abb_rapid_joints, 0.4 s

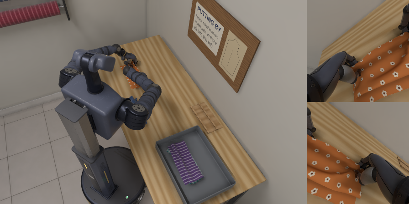R joints 64 -11 -94 58 30 -87 113, 569 106 13, 6 6 -100, 83 -56 1, 0, tips 17 48 118, 21 61 124, 4 60 123, -13 61 122, -28 63 109. L joints 60 38 -73 54 94 -42 -29, 674 269 13, -3 -7 -100, -84 55 -1, 0, tips 17 -46 119, 20 -60 123, 4 -61 123, -13 -62 122, -28 -64 110. Torso joints 701. Base. Camera -452 -653 1414, 52 33 -79, 55 -84 1
T_ROB_R: MoveAbsJ [63.7,-10.9,-94.2,58.5,29.8,-86.7,113.3], vmax, fine, tool0;
T_ROB_R: g_MoveTo 0.0;
T_ROB_R: Set_thumb [16.7,47.6,118.1];
T_ROB_R: Set_index [20.7,61.1,123.9];
T_ROB_R: Set_middle [4.0,59.6,122.7];
T_ROB_R: Set_ring [-12.6,61.1,121.6];
T_ROB_R: Set_little [-27.8,62.8,109.3];
T_ROB_L: MoveAbsJ [60.5,37.9,-73.5,54.2,94.4,-41.6,-28.7], vmax, fine, tool0;
T_ROB_L: g_MoveTo 0.0;
T_ROB_L: Set_thumb [16.7,-45.8,118.8];
T_ROB_L: Set_index [20.3,-60.1,123.3];
T_ROB_L: Set_middle [4.4,-60.8,123.0];
T_ROB_L: Set_ring [-12.9,-61.8,122.0];
T_ROB_L: Set_little [-27.8,-63.7,109.6];
Set_torso [700.9];
Set_base [0.0,0.0,0.0];

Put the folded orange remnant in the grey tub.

T_ROB_R: MoveAbsJ [63.6,-11.0,-94.2,58.5,29.8,-86.7,113.4], vmax, fine, tool0;
T_ROB_R: g_MoveTo 0.7;
T_ROB_R: Set_thumb [15.7,41.1,122.0];
T_ROB_R: Set_index [20.6,56.1,124.1];
T_ROB_R: Set_middle [4.0,58.6,123.7];
T_ROB_R: Set_ring [-12.6,55.8,121.6];
T_ROB_R: Set_little [-27.9,57.9,109.3];
T_ROB_L: MoveAbsJ [60.3,38.0,-73.4,54.2,94.5,-41.6,-28.8], vmax, fine, tool0;
T_ROB_L: Set_thumb [15.9,-44.5,120.5];
T_ROB_L: Set_index [20.7,-55.1,123.0];
T_ROB_L: Set_middle [4.5,-57.6,122.7];
T_ROB_L: Set_ring [-12.9,-57.5,122.0];
T_ROB_L: Set_little [-27.8,-59.6,109.7];
